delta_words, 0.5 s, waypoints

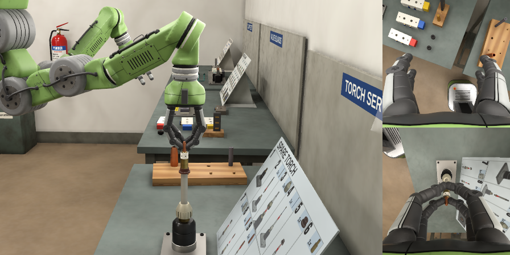R -13 308 1002, 0 100 0, 100 0 0, 0, tips 18 -4 145, 18 5 145, -18 9 146, -18 -9 146. L -189 267 1747, 44 89 14, 30 0 -95, 126, tips 18 74 147, 18 -74 147, -18 -74 147, -18 74 147. Base. Camera 1363, 0 26 97, 100 -1 0

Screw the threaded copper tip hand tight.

R right 6 up 1 near 1 cw 22t500524484i500466474m500463474r500536475 L left 1i500500500r500500500 B500500500
